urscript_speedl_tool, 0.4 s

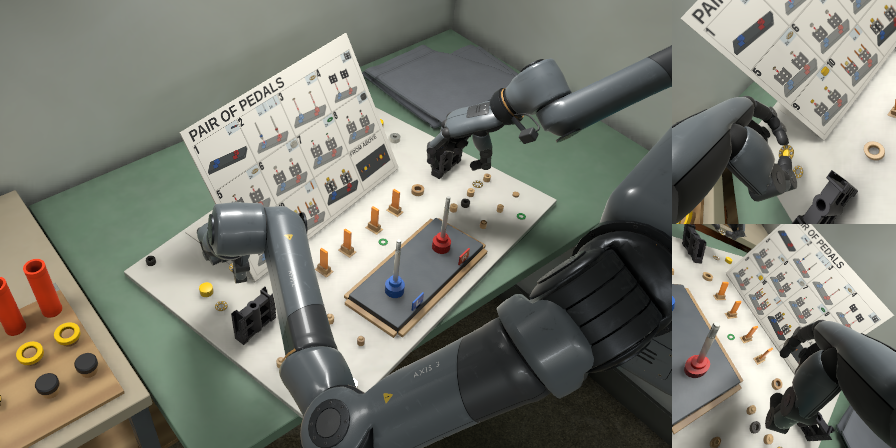R 225 896 1057, -7 100 3, -97 -7 25, 34, tips 17 14 111, 27 85 121, 6 44 75, -13 40 67. L -167 935 835, 2 100 0, 47 0 -88, 6, tips 17 -29 108, 25 -60 109, 6 -44 66, -13 -42 58. Base. Camera 1045, 0 71 71, 100 0 0

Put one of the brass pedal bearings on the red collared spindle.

speedl(in_tool([-0.193, 0.034, 0.064, 0.11, 0.01, 0.62]), a=5) # right
rq_move(200) # right
set_thumb([0.003, 0.012, -0.001]) # right
set_index([-0.001, -0.021, -0.012]) # right
set_middle([0.000, 0.000, 0.000]) # right
set_ring([0.000, 0.000, 0.000]) # right
speedl(in_tool([0.207, 0.064, -0.051, -0.01, 0.02, 0.17]), a=5) # left
rq_move(255) # left
set_thumb([0.000, 0.000, 0.000]) # left
set_index([0.000, 0.000, 0.000]) # left
set_middle([0.000, 0.000, 0.000]) # left
set_ring([0.000, 0.000, 0.000]) # left
set_base([0.000, 0.000, 0.000])
